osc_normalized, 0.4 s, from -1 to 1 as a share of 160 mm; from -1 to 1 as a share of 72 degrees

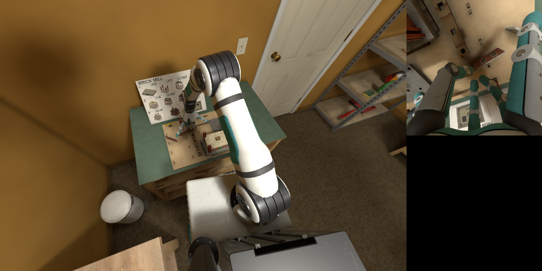R 590 173 82, -3 7 -100, 92 40 0, 20, tips 0 -17 146, 110 -35 132, 11 15 147, -10 14 147, -113 -37 129. Base. Camera 10 177 920, 50 -8 -86, -16 -99 0

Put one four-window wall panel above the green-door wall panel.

[-0.012, 0.039, -0.058, -0.046, -0.019, 0.049, 0.75, 0.000, 0.000, 0.000, 0.000, 0.000, 0.000, 0.000, 0.000, 0.000, 0.000, 0.000, 0.000, 0.000, 0.000, 0.000, 0.000, 0.000, 0.000]
